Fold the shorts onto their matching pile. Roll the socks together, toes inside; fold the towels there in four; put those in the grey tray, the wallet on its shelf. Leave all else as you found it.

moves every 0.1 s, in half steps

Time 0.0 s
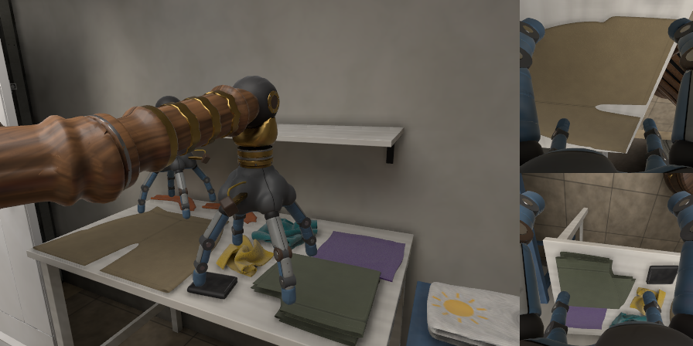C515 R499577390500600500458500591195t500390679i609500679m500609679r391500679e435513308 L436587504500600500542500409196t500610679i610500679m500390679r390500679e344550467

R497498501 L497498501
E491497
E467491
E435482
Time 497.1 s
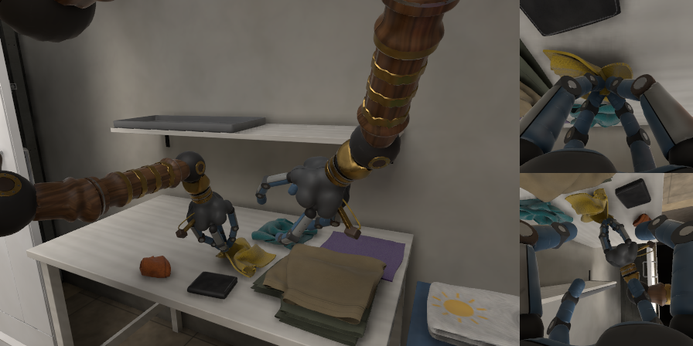C515 R516570435453564560416446492110t500435679i564500679m500565679r435500679e530449324 L471614489522592531404527488005t500511679i513498680m502486680r484500678e393543384

R497460499e503466501 L497462499e504458503
R497460499e502466499 L497460499e502460504
R497458499e500464500 L497458499e502458504
R497458499e503466501 L497460499e504458503
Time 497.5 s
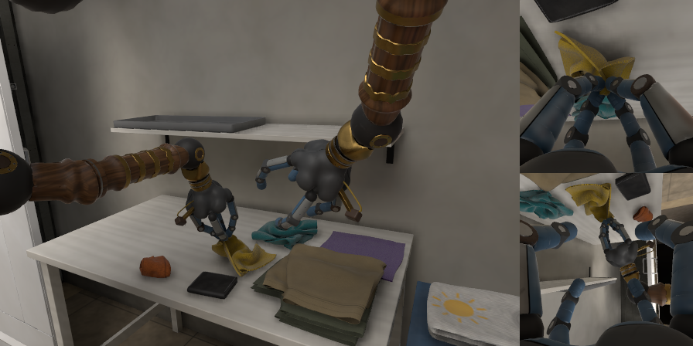C515 R516561435453564560416446492110t500435679i564500679m500565679r435500679e530440324 L471606489522593531404527488005t500511679i513498680m502486681r484500678e392534384

R497468499e503472501 L497468499e503460505
R497482499e504488503 L497482499e501474506
hold
hold
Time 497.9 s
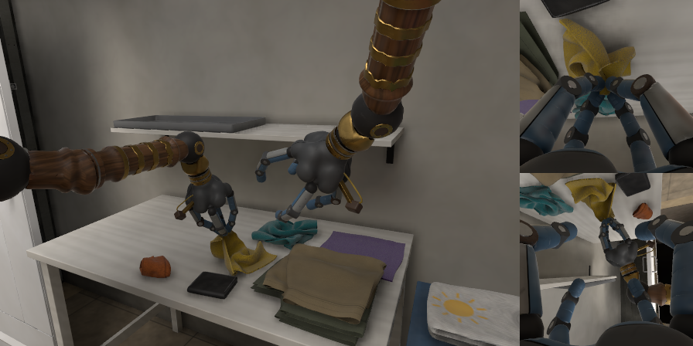C515 R516558435453564560416446492110t500435679i564500679m500565679r435500679e531435325 L471603489522593531404527488005t500511679i513498680m502486681r484500678e392529384

hold
hold
hold
L495486503501500497500
L493474508504502495500
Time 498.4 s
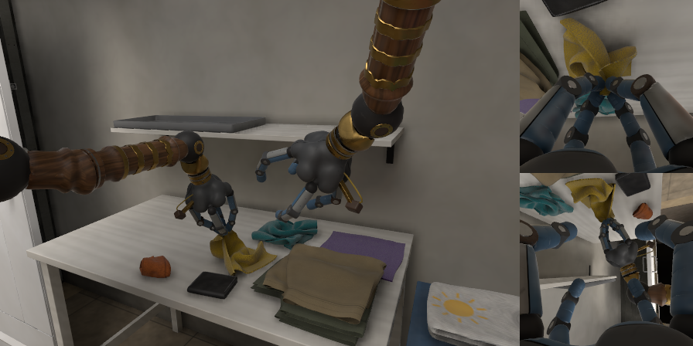C515 R516558435453564560416446492110t500435679i564500679m500565679r435500679e530435324 L471602489522592531404527488005t500511679i513498680m502486681r484500678e392529384

L490462512506504494500
L486454516510504493500
L484450517510506493500
L484450517510506493500
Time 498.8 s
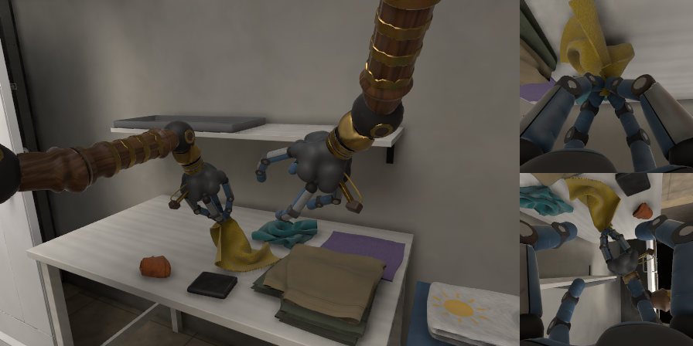C515 R516558435453564560416446492110t500435679i564500679m500565679r435500679e530435324 L469594492528589535406532493005t500511679i513498680m502486681r484500678e389531382

L484450517511504492500
L483450518511504492500
L480450517510506493500
L477450517507506492500
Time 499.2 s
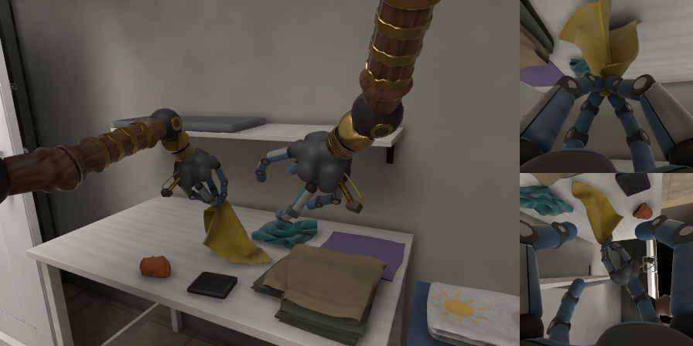C515 R516558435453564560416446492110t500435679i564500679m500565679r435500679e530435324 L466581497535584541408538500005t500511679i513498680m502486680r484500678e385533381

L477452517509506491500
L477452517510506493500e487510500
L475452518508506494500e489508501
L473454517507508492500e487512505
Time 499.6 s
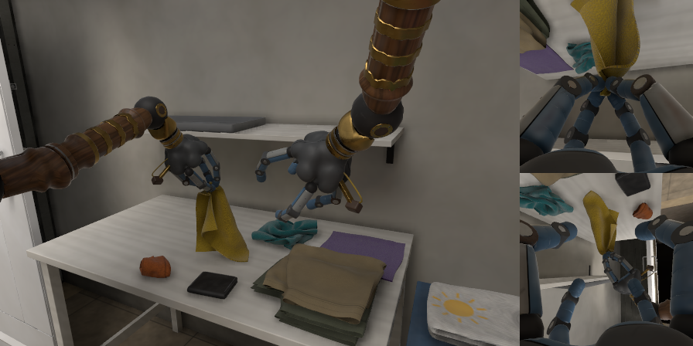C515 R516558435453564560416446492110t500435679i564500679m500565679r435500679e530435324 L461570501542579544410543507005t500511679i513498680m502486680r484500678e381536381

L474460516507506492500
L477466512508504494500
L482472509506504494500
L488480507
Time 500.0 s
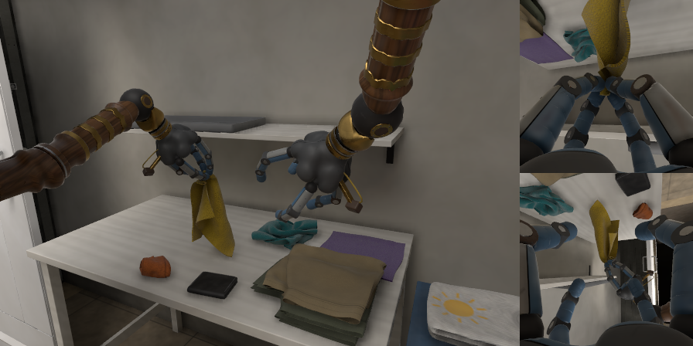C515 R516558435453564560416446492110t500435679i564500679m500565679r435500679e530435324 L457563504547575546413547513005t500511679i513498680m501486680r484500678e378539382

L493490504
L496496500
L497498499502502499500
hold
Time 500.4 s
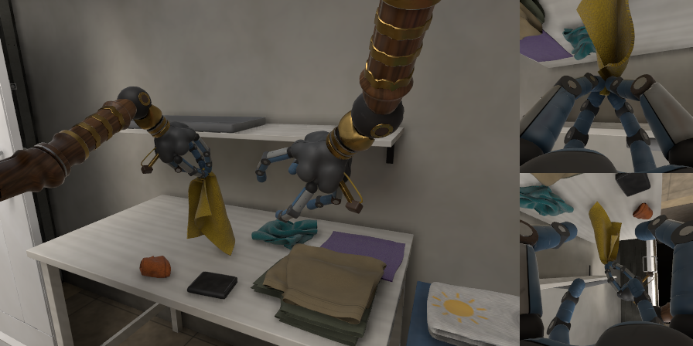C515 R516558435453564560416446492110t500435679i564500679m500565679r435500679e530435324 L456561504548574547413547514005t500511679i513498680m501486680r484500678e377539383

R495498498
hold
hold
hold
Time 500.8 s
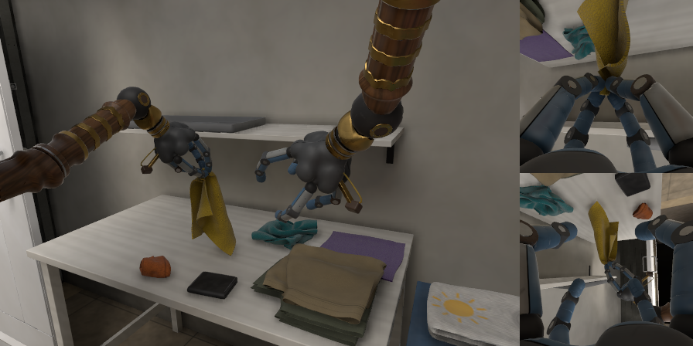C515 R516558435453564560416446492110t500435679i564500679m500565679r435500679e530435324 L456561504548574547413547514005t500511679i513498680m501486680r484500678e377539383

hold
hold
hold
hold
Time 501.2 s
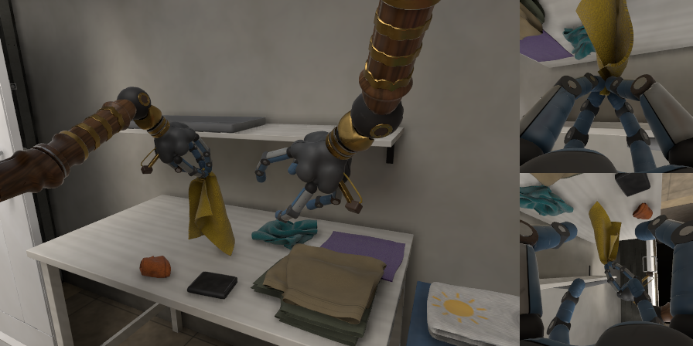C515 R516558435453564560416446492110t500435679i564500679m500565679r435500679e530435324 L456561504548574547413547514005t500511679i513498680m501486680r484500678e377539383

hold
hold
hold
hold
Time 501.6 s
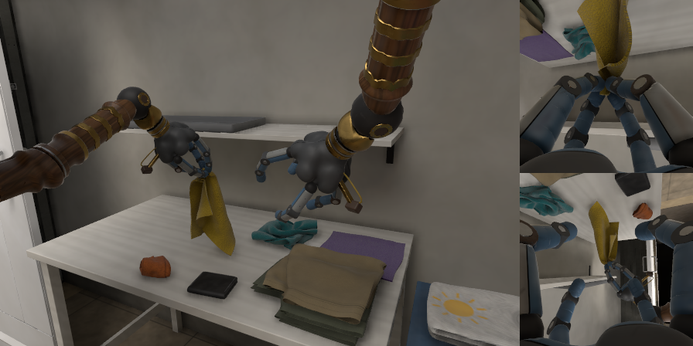C515 R516558435453564560416446492110t500435679i564500679m500565679r435500679e530435324 L456561504548574547413547514005t500511679i513498680m501486680r484500678e377539383

hold
hold
hold
hold
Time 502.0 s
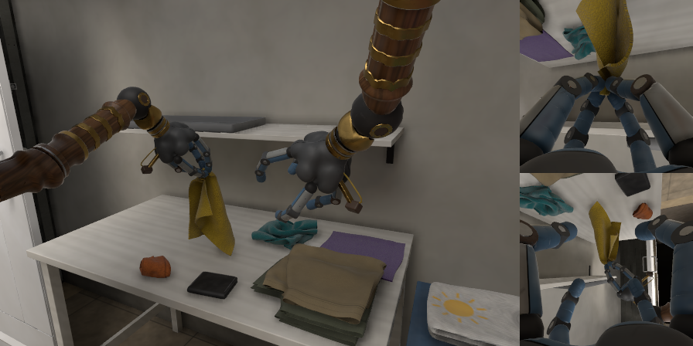C515 R516558435453564560416446492110t500435679i564500679m500565679r435500679e530435324 L456561504548574547413547514005t500511679i513498680m501486680r484500678e377539383

hold
hold
hold
hold
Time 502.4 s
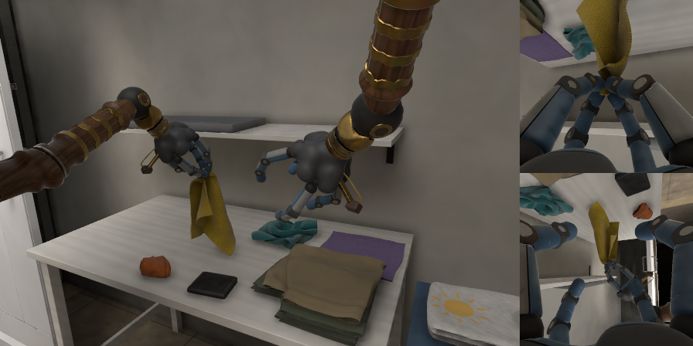C515 R516558435453564560416446492110t500435679i564500679m500565679r435500679e530435324 L456561504548574547413547514005t500511679i513498680m501486680r484500678e377539383

R487502505 L486498503
R474506511503500501500 L473496510499504498500
R460508519 L461492516499508498500
R452512525503500501500 L451492524502508499500e487518523
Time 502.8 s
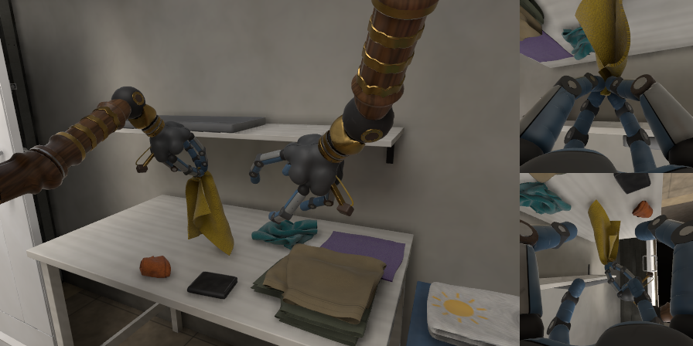C515 R513559436452563561417445492110t500435679i564500679m500565679r435500679e531438325 L453561506549574545414548516005t500511679i513498680m501486680r484500678e375542385

R449514527 L448492525502510499500e486520525
R448516525503502501500 L449492523501510497500e485522531
R451516526504502503500 L449492523501510497500e485522531
R449514527 L450494522500510500500e486520533
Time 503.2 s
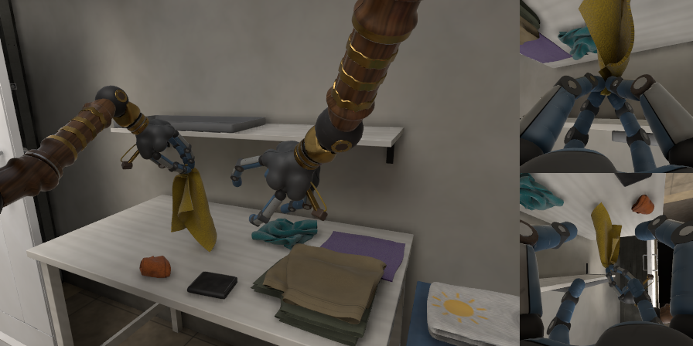C515 R501563444452561563418444491110t500435679i564500679m500565679r435500679e533444328 L441559512554573542416548523005t500511679i513498680m501486680r484500678e371547391

R451514526503500501500 L452494521500510500500e486518533
R450516529503500501500 L450496522501510497500e484518533
R450516529504500503500 L450496522501510497500e484520533
R450516529 L450496522500510500500e483518536
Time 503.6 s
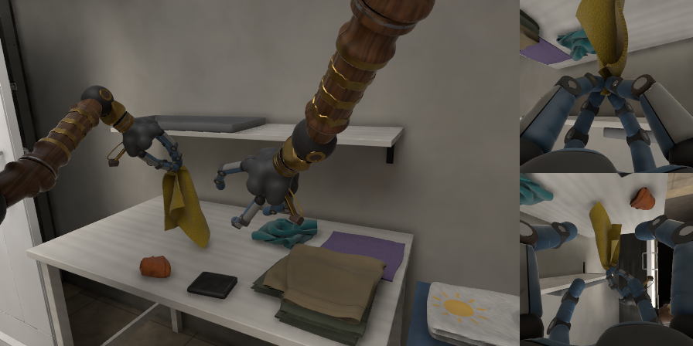C515 R490567450451559564418443489110t500435679i564500679m500565679r435500679e535452332 L431558517557572539418549530005t500511679i513498680m501486681r484500678e367551398

R451516526503502501500 L452496521500510500500e483518536
R451516528503502501500 L452498521501510497500e482518534
R451516528504502503500 L453498518501510497500e482518534
R451518528504500503500 L453498518499508498500e481516537
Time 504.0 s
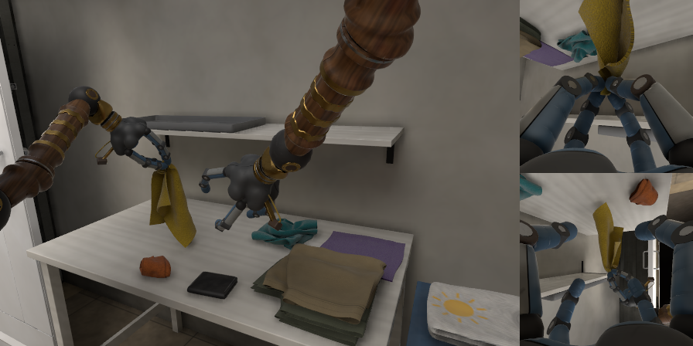C515 R480571457450557566419442489110t500435679i564500679m500565679r435500679e537461337 L421558521561572535421549536005t500511679i512498680m501486681r484500678e363555405

R452518530504500503500 L454500520500508500500e479514538
R453518532 L454500520500508500500e479514538
R453518532503500501500 L454500520499508498500e478514539
R452518530504500503500 L456498519499510498500e475514538
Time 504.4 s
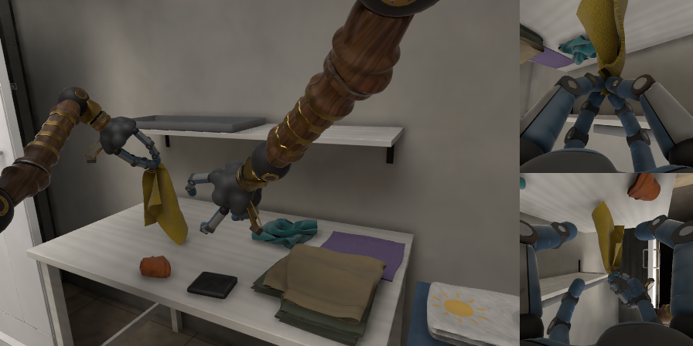C515 R471575463449555567420441488110t500435679i564500679m500565679r435500679e537471343 L413558525562572531423549540005t500511679i512498680m501486680r484500678e359558413

R455518531504500503500 L455498517502510499500e473514539
R455520531504500503500 L455500517502508499500e471514536
R453520532504500503500 L457500516499508498500e468512537
R454520533504500503500 L457500516499508498500e464512539
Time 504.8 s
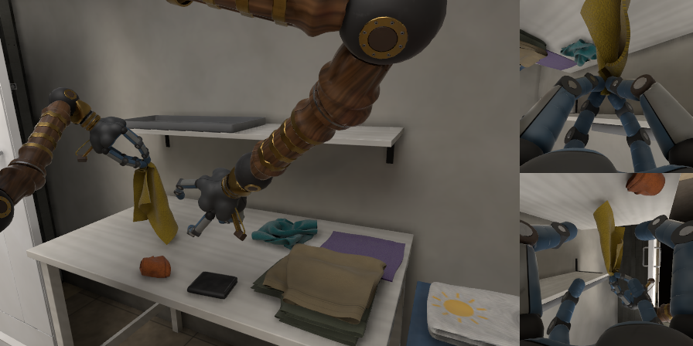C515 R460580471447551568422439485110t500435679i564500679m500565679r435500679e536483349 L402558529565571527426550546005t500511679i512498680m501486680r484500678e353560421

R457520534504502503500 L457500516500508500500e463512538
R456518532503502501500 L458500515500508500500
R461516530503500501500 L462498513501508497500e448510534
R467516527503500501500 L468498512501508497500e442510531
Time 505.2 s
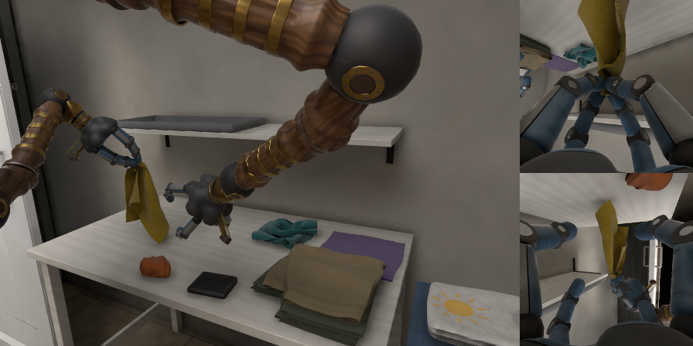C515 R451584479447548569423438484110t500435679i564500679m500565679r435500679e534493356 L394558533567571523430550550005t500511679i512498680m501486680r484501678e344563428

R474512519503500501500 L475498509
R482506512 L480500506500502500500
R491502505 L489500501500502500500
hold
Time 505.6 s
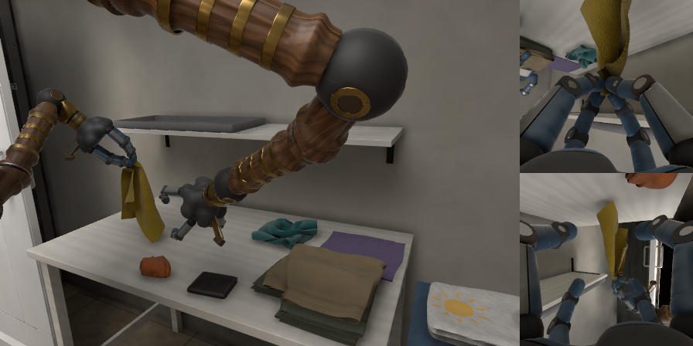C515 R447587482446547570423438483110t500435679i564500679m500565679r435500679e532498359 L390558534567571521431550552005t500511679i512498680m501486680r484501678e338564431

L497498499
hold
hold
hold
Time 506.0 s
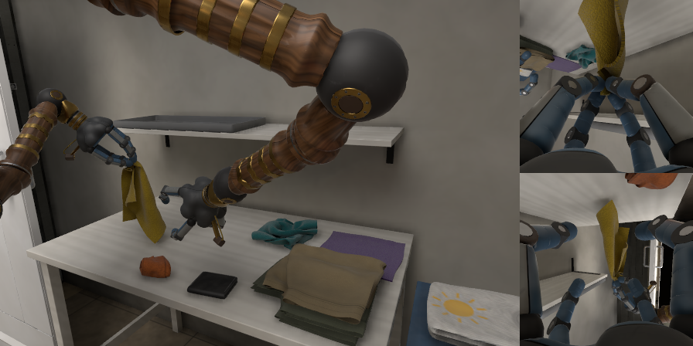C515 R447587482446547570423438483110t500435679i564500679m500565679r435500679e532498359 L390558534567571521431550552005t500511679i512498680m501486680r484501678e338564432

R488494504501500502500t500503500i497500500m500497500r503500500
R481490510503498501500t500508500i492500500m500491500r508500500
R470488516503496501500t500512500i488500500m500488500r512500500
R462486522504494503500t500512500i488500500m500488500r512500500
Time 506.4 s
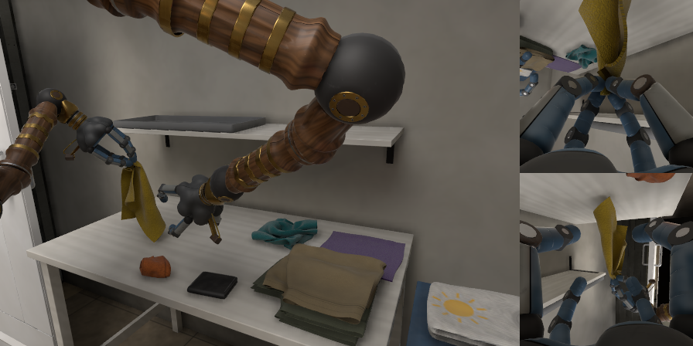C515 R443585484445546570424437481095t500443679i557500679m500558679r442500679e532499361 L390558534567571521431550552005t500511679i512498680m501486680r484501678e338564432

R459484524504494503500t500512500i488500500m500487500r512500500
R459486524504496503500t500512500i488500500m500487500r512500500
R459488526504496503500t500501500i499500500m500498500r502500500
R459488526504494503500t500504499i493500498m500493498r507500498
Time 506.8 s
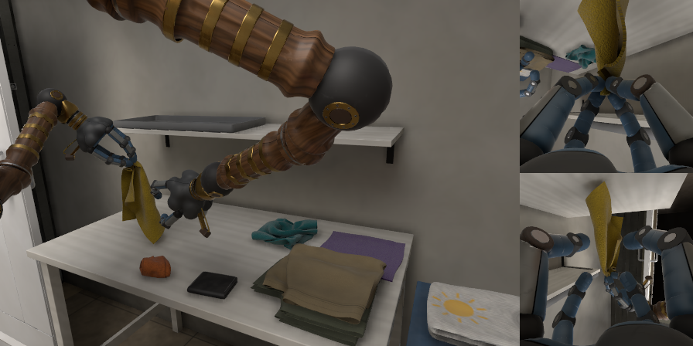C515 R436582489442543569426436477069t500456679i545500679m500544679r454500679e531502369 L390558535567571521431550552005t500511679i512498680m501486680r484501678e338564432

R459490526504494503500t500502500i498500500m500497500r503500500
R460492528505494504500t500504500i496500500m500495500r504500500
R459492529505494504500t500504501i497500501r503500501
R460494528504496503500t500503499i496500499m500496499r504500499
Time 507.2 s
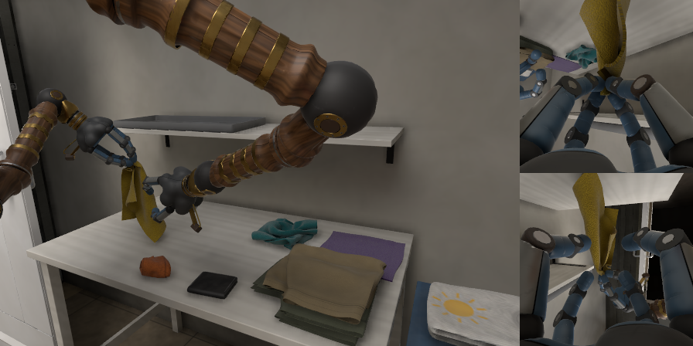C515 R426580496436539567430435471062t500459679i542500678m500540679r458500679e529506377 L390558534567571521431550552005t500511679i512498680m501486680r484501678e338564432

R460496528504496503500t500508497i489500496m500489496r511500496
R460496528504494503500t500501500i499500500m500500501r501500500
R460498528504494503500t500498501m500503501
R459498529504494503500
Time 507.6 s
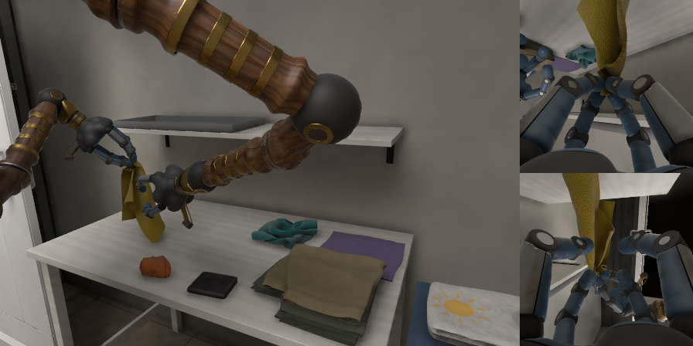C515 R417580503433536565433434467056t500462678i537500678m500537678r463500678e526510386 L390558534567571521431550552005t500511679i512498680m501486680r484501678e338564431

R459500529
R462502531501500502500
R462504531501500502500
R465506528
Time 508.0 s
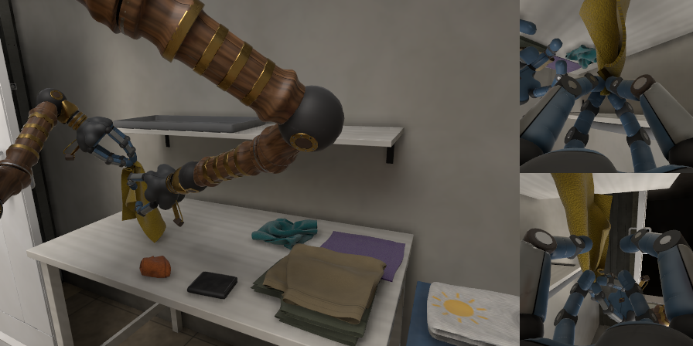C515 R409580510431534564434433465060t500460679i539500678m500539679r461500679e522515395 L390558535567571521431550552005t500511679i512498680m501486680r484501678e338564431

R468508526
R474508523
R480506517
R486504512
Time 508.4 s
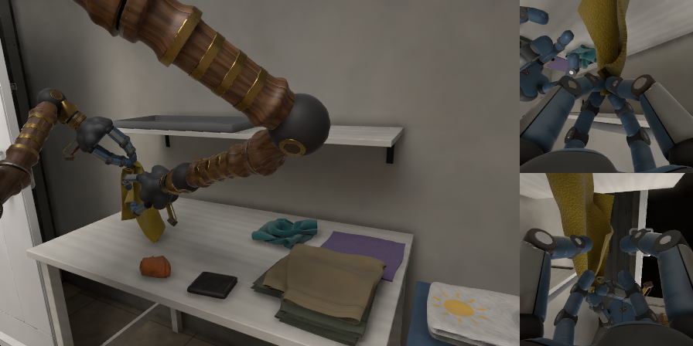C515 R403582515431534564434433464060t500460679i539500678m500540679r461500679e518518401 L390558535567571521431550552005t500511679i512498680m501486680r484501678e338564431

R491502505
hold
hold
R499498498
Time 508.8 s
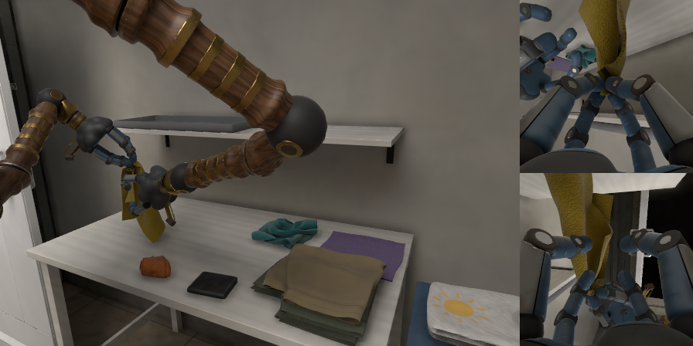C515 R402583516431534564434433465060t500460679i539500678m500540679r461500679e517518402 L390558535567571521431550552005t500511679i512498680m501486680r484501678e338564431

hold
hold
hold
hold
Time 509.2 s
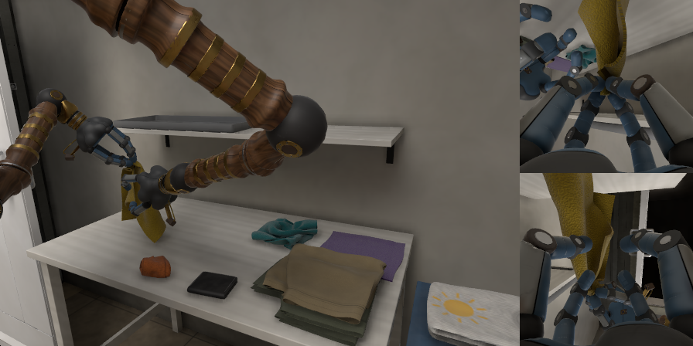C515 R402583516431534564434433465060t500460679i539500678m500540679r461500679e517518402 L390558535567571521431550552005t500511679i512498680m501486680r484501678e338564431

hold
hold
hold
hold
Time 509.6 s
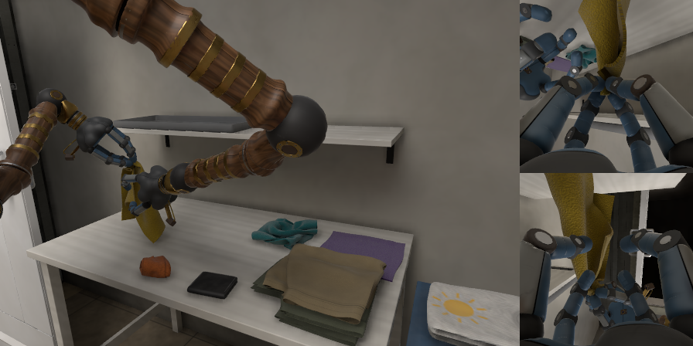C515 R402583516431534564434433465060t500460679i539500678m500540679r461500679e517518402 L390558535567571521431550552005t500511679i512498680m501486680r484501678e338564431

hold
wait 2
Rt500501500i499500500m500498500r501500500
Rt500504500i496500500m500496500r504500500
Rm500496500
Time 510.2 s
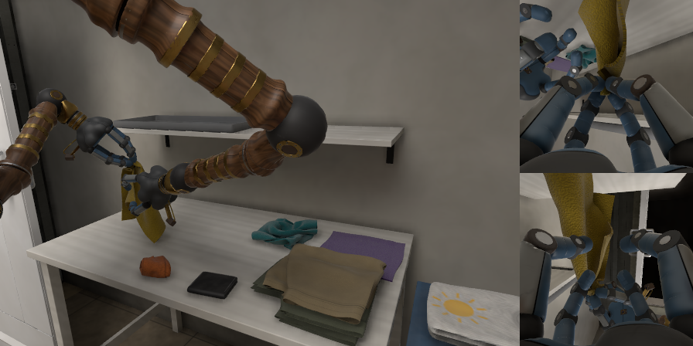C515 R402583516431534564434433465058t500461679i539500678m500539679r461500679e517518402 L390558535567571521431550552005t500511679i512498680m501486680r484501678e338564431

Rt500504500i496500500m500495500r504500500
R496500500t500504500i496500500m500495500r504500500
R493502504t500504500i496500500m500495500r504500500
R488504507t500504500i496500500m500495500r504500500
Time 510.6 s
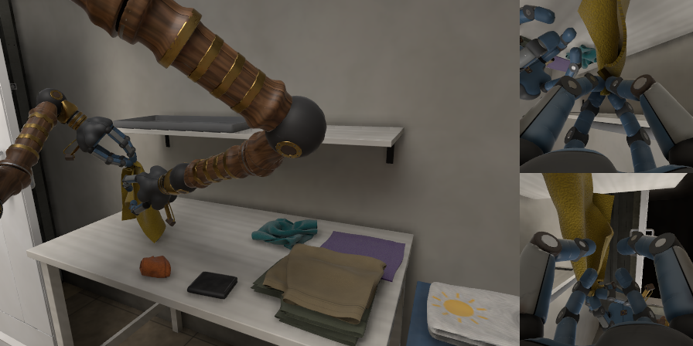C515 R402583517431534564434433465047t500466679i534500678m500533679r466500679e517519403 L390558534567571521431550552005t500511679i512498680m501486680r484501678e338564431

R482506509t500504500i496500500m500495500r504500500
R480508513t500504500i496500500m500495500r505500500
R479508516499500498500t500504500i496500500m500495500r505500500
R479506516t500504500i496500500m500495500r505500500
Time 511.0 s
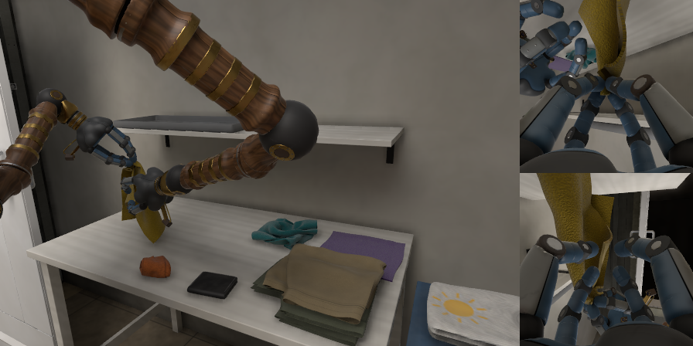C515 R398585520431534564434434464035t500472679i529500678m500527679r472500679e514520407 L390558535567571521431550552005t500511679i512498680m501486680r484501678e338564431

R479508516500500500500t500504500i496500500m500495500r505500500
R480508513t500504500i496500500m500495500r505500500
R482506509t500504500i496500500m500495500r505500500
R488504507t500504500i496500500m500495500r505500500
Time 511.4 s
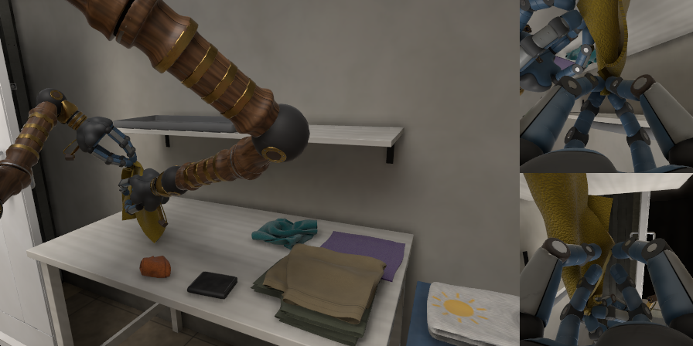C515 R394587523431534564434433464024t500477679i524500679m500521679r478500679e510522411 L390558535567571521431550552005t500511679i512498680m501486680r484501678e338564431

R491502505t500504500i495500500m500494500r505500500
Rt500504500i495500500m500494500r505500500
Rt500504500i495500500m500494499r506500499
Rt500504500i495500500m500494499r506500499
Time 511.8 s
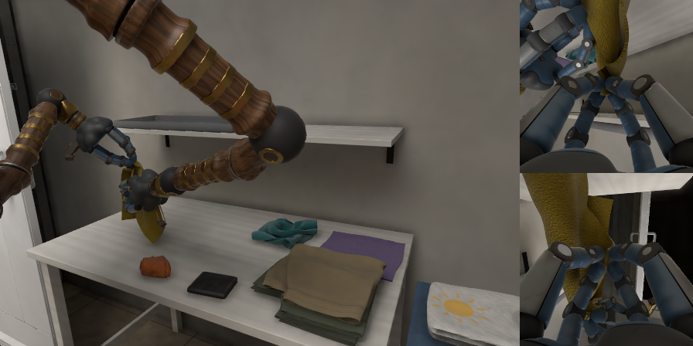C515 R393587524431534564434434464014t500481679i519500679m500515679r483500679e509523411 L390558535567571521431550552005t500511679i512498680m501486680r484501678e338564431

Rt500504500i495500500m500494500r505500500
Rt500504500i495500500r505500500
Rt500505500i494500499m499493499r506501499
Rt500505500i494500500m499491500r508501499
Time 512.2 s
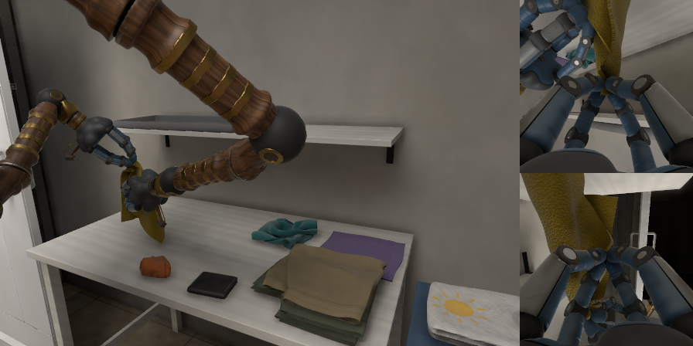C515 R393587524431534564434434465005t500487679i514500680m501511681r486499680e509523411 L390558535567571521431550552005t500511679i512498680m501486680r484501678e338564431

Rt500505500i493500499m499490499r509501499
Rt500506500i492500499r510501500
Rt500507499i490501500r511501498
Rt500509499i489501498
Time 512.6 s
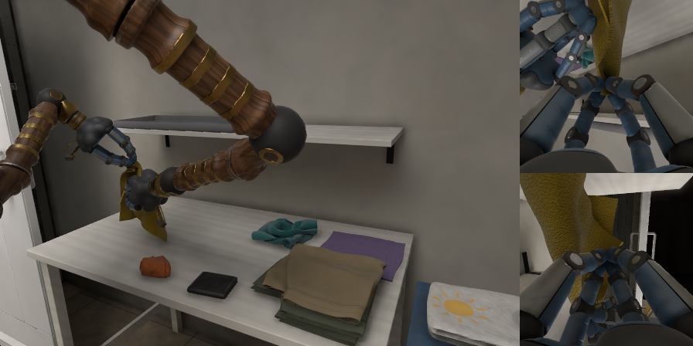C515 R393587524431534564434434465001t500489682i513499683m500510684r488500684e509523411 L390558535567571521431550552005t500511679i512498680m501486680r484501678e338564431

Rt500511497i487501494m500489495r513500494
Rt500515491i477500489m500478489r523500488
Rt500504496i494500495m500495495r506500495
hold
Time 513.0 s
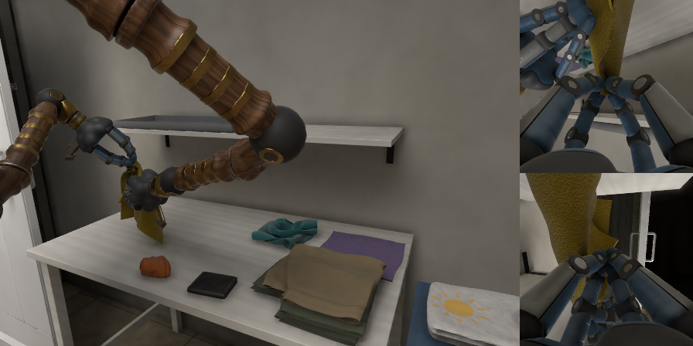C515 R393587524431534564434434465000t500490682i511500684m500510684r489500684e509523411 L390558535567571521431550552005t500511679i512498680m501486680r484501678e338564431

Rr505500495
Rt500506496i491500494m500493494r509500494
Rt500505497i492500495m500493496r508499495
Rm499492496
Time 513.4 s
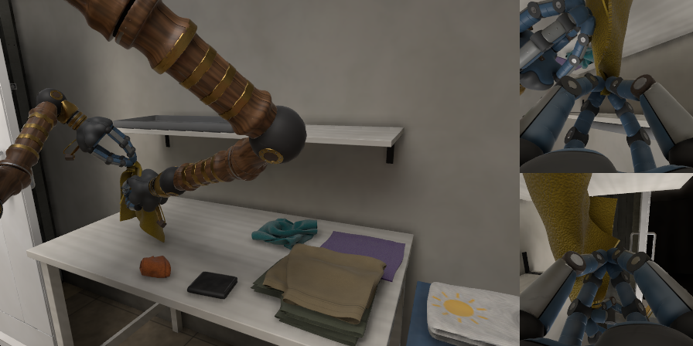C515 R393587524431534564434434465001t500491680i512501682m500511681r488501682e509523411 L390558535567571521431550552005t500511679i512498680m501486680r484501678e338564431

Rt500505497i491500495m499491495r509499495
R501498497t500503498i493500496m499494496r507499496
R507496492t500490500i507500498m499507498r494499498
R515492485t500476500i523500499m500523499r473499501
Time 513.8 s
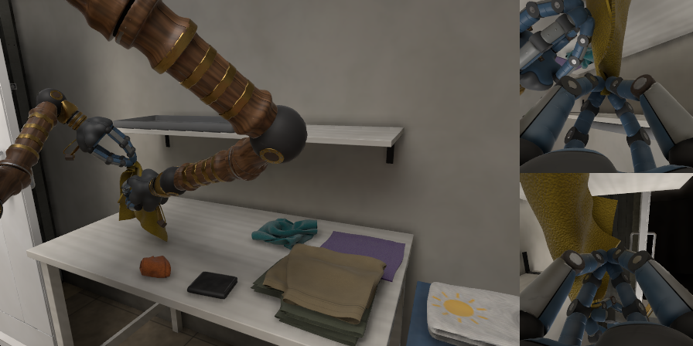C515 R393587524431534564434434465001t500490680i512501681m500511681r488501682e510523411 L390558535567571521431550552005t500511679i512498680m501486680r484501678e338564431

R521488480t500473500i526500498m500526498r469500500
R520488478500502500500t500479499i523500500m500523500r478500499
R513490477500504500500m500513500
R507496478500508500500i505500500r498500498
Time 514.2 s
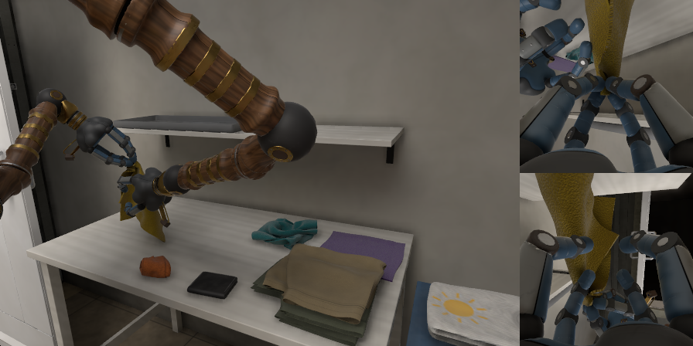C515 R397585520432534565434434466055t500462679i537501679m500537679r461500680e513521405 L390558535568571521431550552005t500511679i512498680m501486680r484501678e338564431

R501498481500512500500t500499500m500502500r500500499
R497500481502512499500
R494500480502512499500i500499500
R494498480500514500500
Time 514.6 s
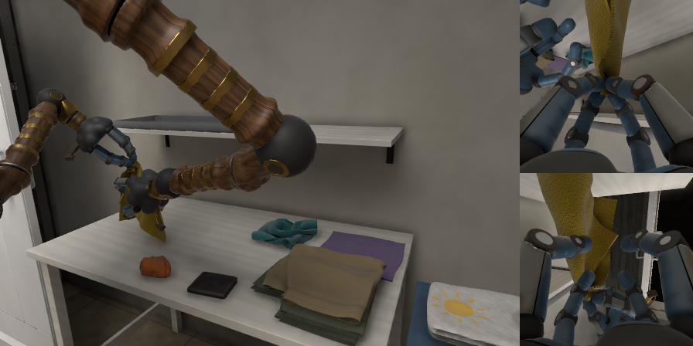C515 R398585515438534571430434472060t500460679i540500679m500540679r460500679e512527397 L390558535568571521431550552005t500511679i512498680m501486680r484501678e338564431

R493500479500514500500
R493500479500514500500
R491500480500514500500
R489502479500514500500
